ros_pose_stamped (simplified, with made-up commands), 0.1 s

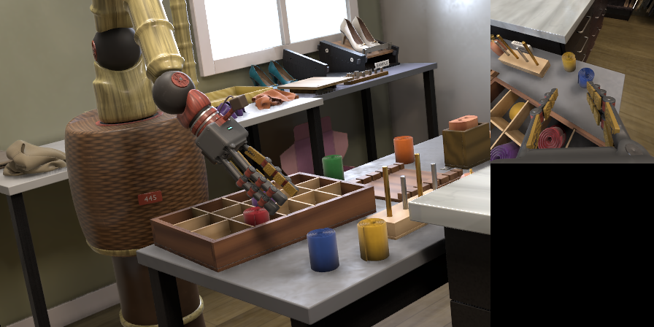R 769 177 124, 44 53 -72, 76 -66 -1, 64. Camera 2051 -202 498, -95 24 -23, 27 95 -14
pose: {position: {x: 0.7694, y: 0.1769, z: 0.1242}, orientation: {x: -0.846, y: -0.383, z: -0.335, w: 0.159}}
gripper: {position: 0.0643}

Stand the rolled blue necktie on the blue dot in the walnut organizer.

pose: {position: {x: 0.8192, y: 0.1928, z: 0.1255}, orientation: {x: -0.845, y: -0.382, z: -0.339, w: 0.158}}
